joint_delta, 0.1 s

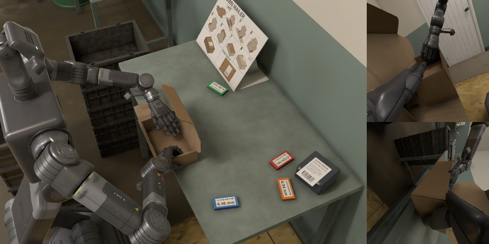R joints 46 45 -91 110 2 -32 -2, 420 -91 27, 71 -8 -70, 5 100 -7, 11, tips 15 38 125, 21 66 124, 4 63 124, -12 64 121, -27 66 109. L joints 32 34 -48 70 111 -60 -80, 425 113 8, -8 -42 -91, -19 90 -40, 26, tips 49 -105 74, 27 -144 96, 4 -150 106, -17 -144 98, -40 -122 87. Torso joints 374. Base. Camera 72 -1005 1415, 25 60 -76, 91 -41 -3

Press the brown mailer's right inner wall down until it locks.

R499501501500499501500489t501520493i500500500m500500500r500500500l500500500 L497485500462513483488501t501501500i500500500m500497496r500500500l497498497 T499 B500500500
